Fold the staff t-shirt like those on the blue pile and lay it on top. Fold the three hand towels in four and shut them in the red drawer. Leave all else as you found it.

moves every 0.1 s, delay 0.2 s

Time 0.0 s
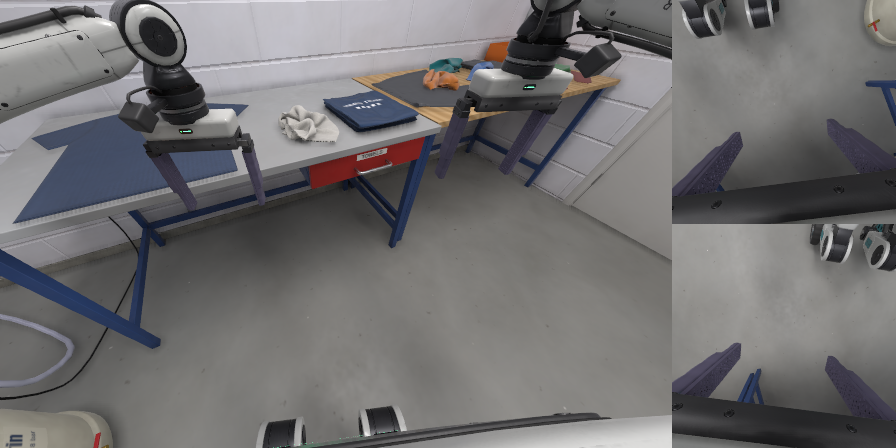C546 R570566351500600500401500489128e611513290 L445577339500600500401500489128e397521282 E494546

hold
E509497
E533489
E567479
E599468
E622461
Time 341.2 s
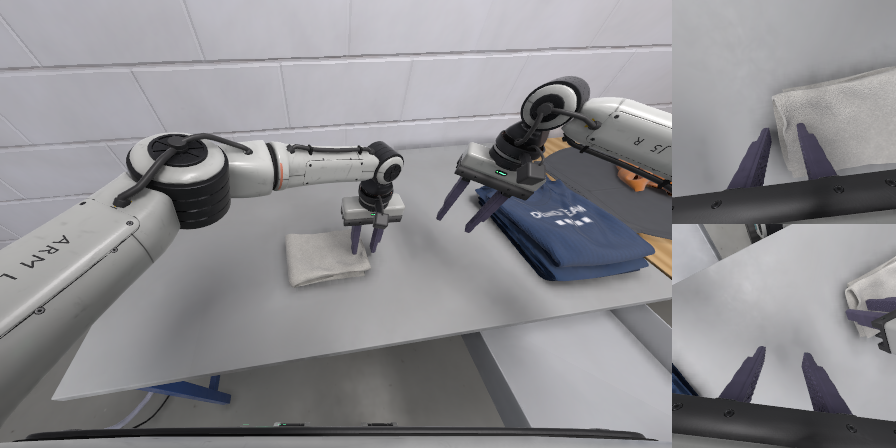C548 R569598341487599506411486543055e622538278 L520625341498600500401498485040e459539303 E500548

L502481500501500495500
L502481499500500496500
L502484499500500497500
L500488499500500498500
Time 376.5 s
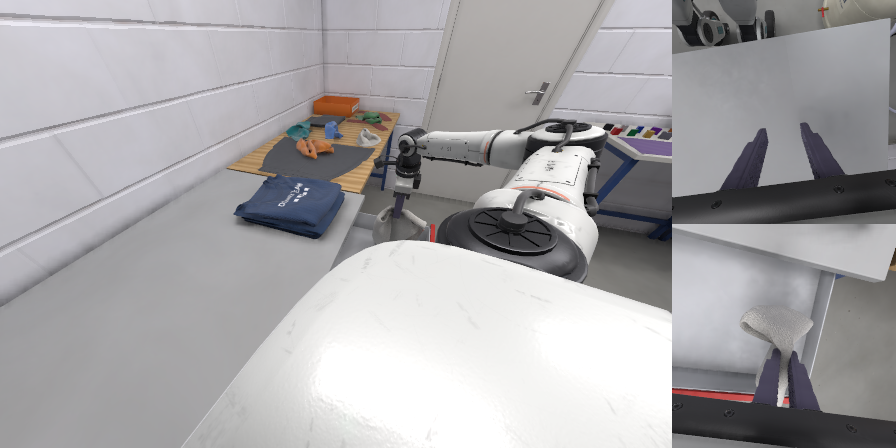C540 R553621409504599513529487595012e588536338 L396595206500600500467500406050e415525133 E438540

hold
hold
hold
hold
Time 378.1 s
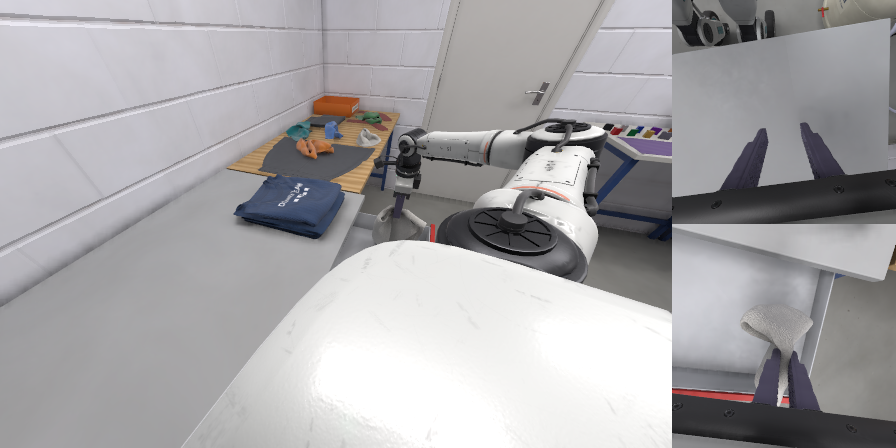C540 R554621411505599514529485595012e587536339 L396595206500600500467500406050e415525133 E438540

R503506516508500497500
R502508511509500497500
R500512502508500498500
R499515495508500498500
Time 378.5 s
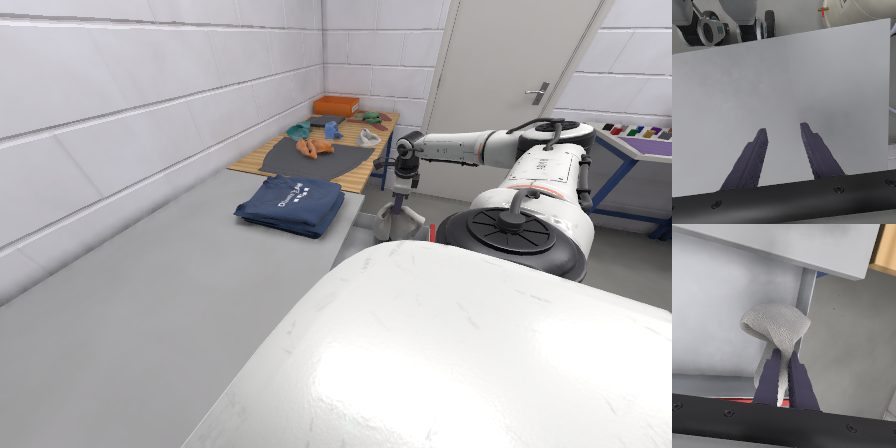C540 R555623418507597522529476593012e586536340 L396595206500600500467500406050e415525133 E438540

R497518491508500497500
R495519488507500498500e504500496
R495518487506500499500e503501497
R496516487505500499500e502500498
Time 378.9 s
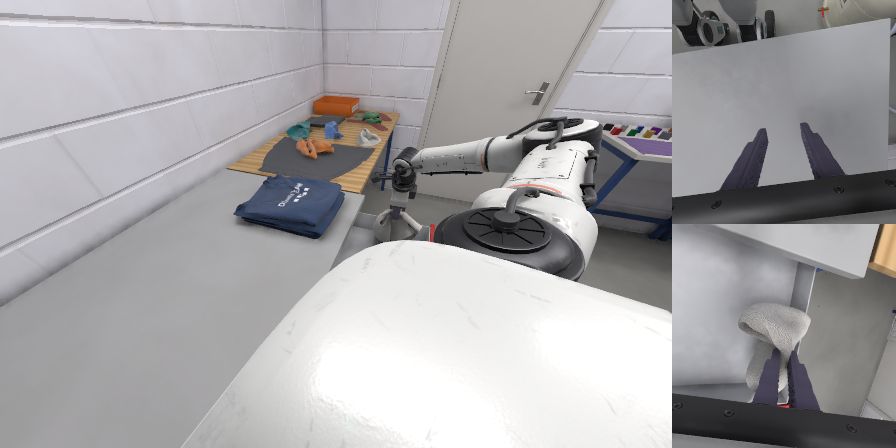C540 R555629417511593534527464589011e588535338 L396595206500600500467500406050e415525133 E438540

R496515487504500499500e500501500
R495515487504500499500
R495515486504500499500
R495514486504500498500
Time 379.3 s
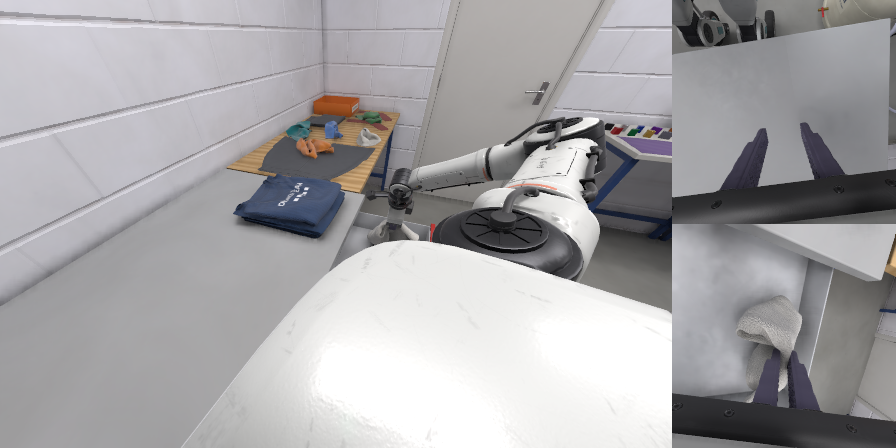C540 R552637410513590542527456586011e588535338 L396594206500600500467500406050e415524133 E438540

R495514486504500498500
R494515486504500499500
R495515486503500499500
R495515486502500499500
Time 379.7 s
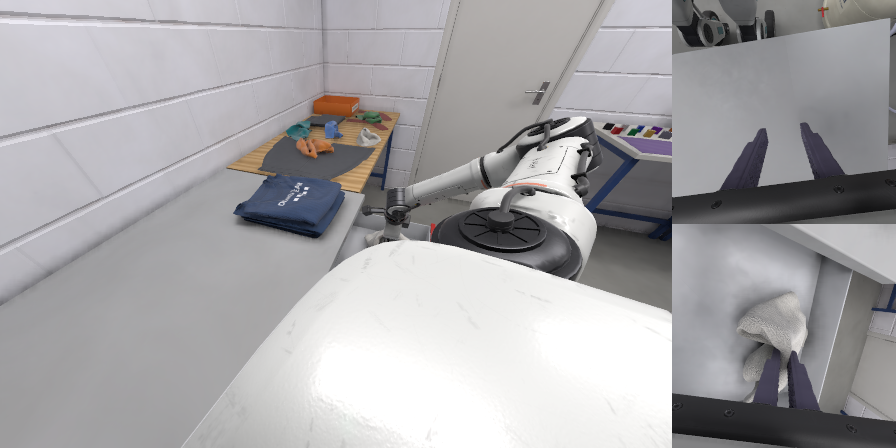C540 R551643405515587547526451583011e587535339 L396594206500600500467500406050e415524133 E438540

R495515485
R496515485
R495515485e488501510
R495514485e486500511
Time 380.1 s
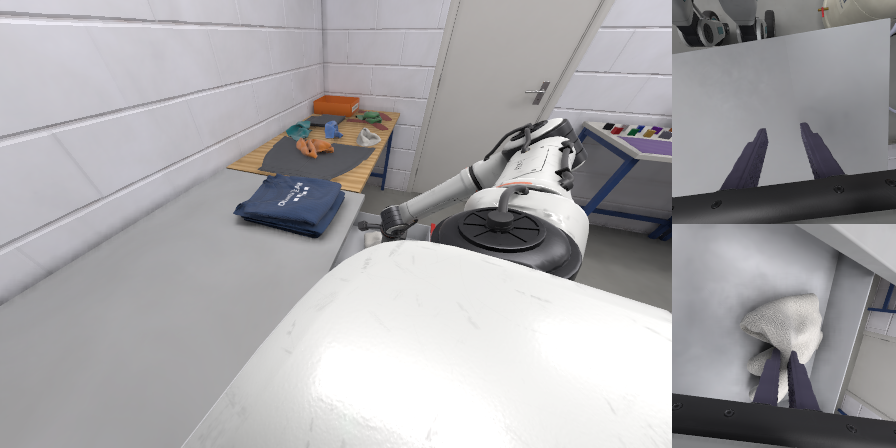C540 R548649398516585550525447581011e584537342 L396594206500600500467500406050e415524133 E438540

R495513487e486501509
R496511489e489502509
R497508491e491502507
R498506494e494502505
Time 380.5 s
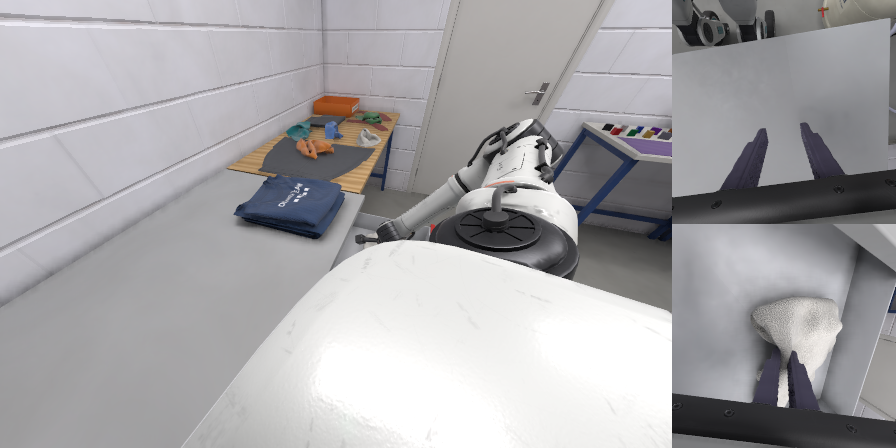C540 R546657392516585550525447581011e578538346 L396595206500600500467500406050e415525133 E438540

R499504497e497502503
Re499501501
hold
hold
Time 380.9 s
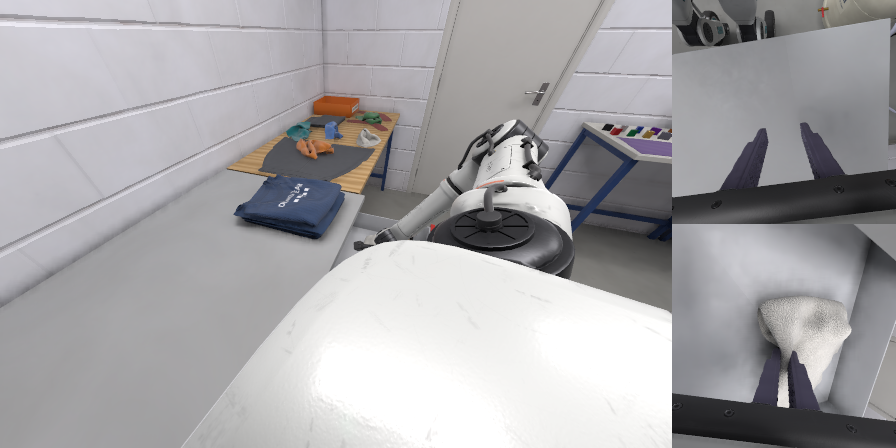C540 R545659390516585550525447581011e575539348 L396595206500600500467500406050e415525133 E438540

R500501499497500501500
R500501499494500502510
R500501499491500503504
R499501497489500503519
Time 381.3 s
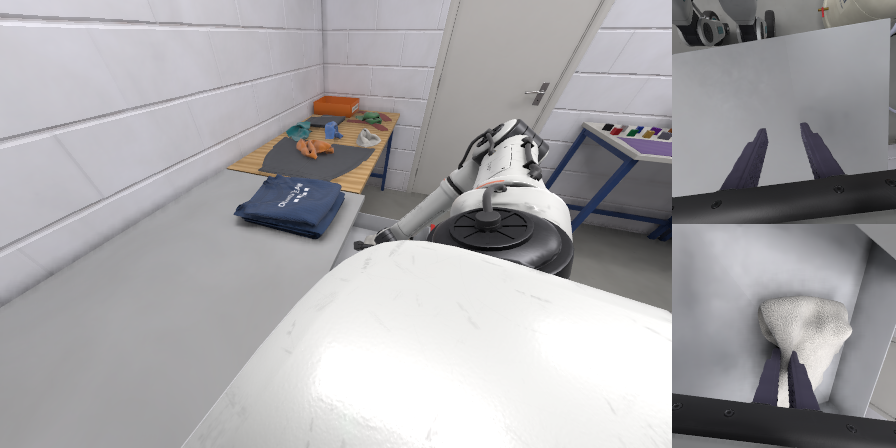C540 R545659389515586549525449582012e576539348 L396595206500600500467500406050e415525133 E438540

R499500496487500504500
R498500494486500505518
R496499490485500505500
R495497486486499504500
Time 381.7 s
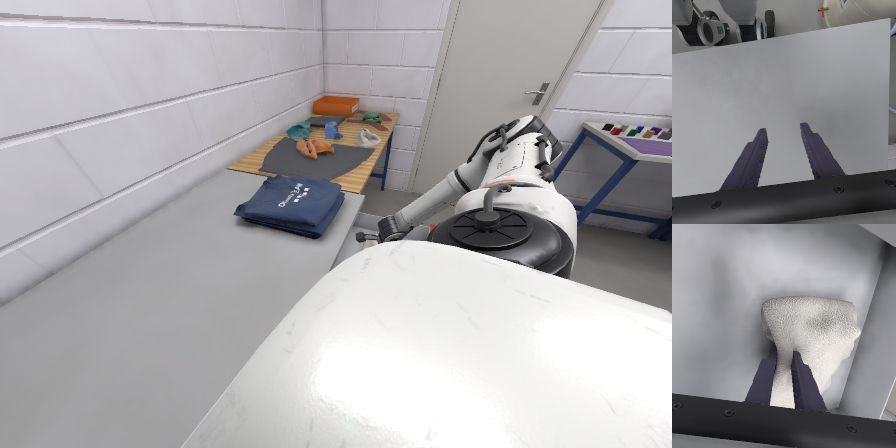C540 R545659388510594532528466590032e579536345 L396595206500600500467500406050e415525133 E438540

R493493481487498504500
R493490480489496503503
R496486487494491502500
R500483497497487501503
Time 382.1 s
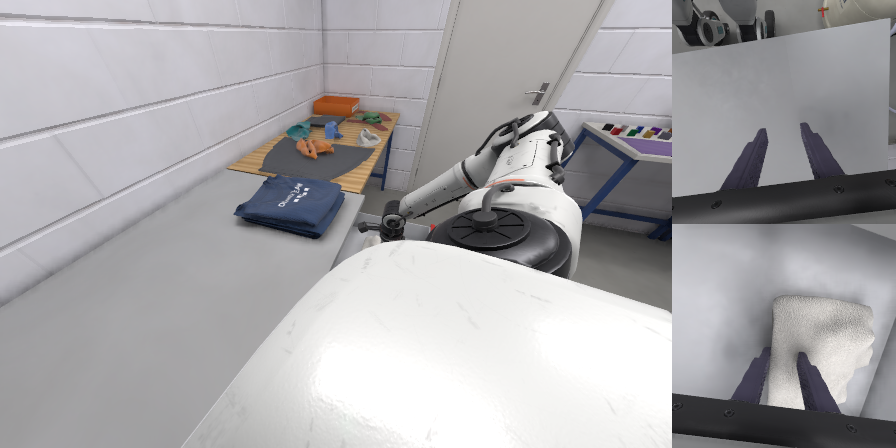C540 R542657381504599513527487595043e582534343 L396595206500600500467500406050e415525133 E438540

R502481502498485500500
R502480504499484500500
R503479504499484500500
R504479504499484500506
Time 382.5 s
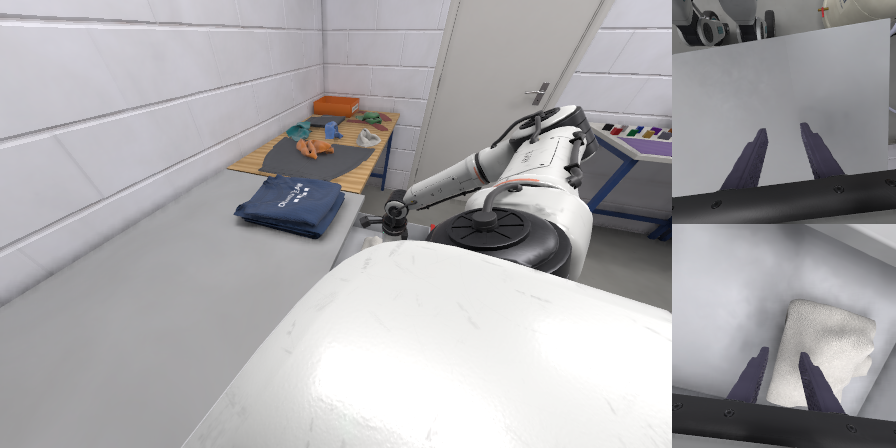C540 R542649380501600508508492599046e586531339 L396595206500600500467500406050e415525133 E438540

R504481505499484500500
R504484505499484500510
R505486505499484500500
R506487505500484500509
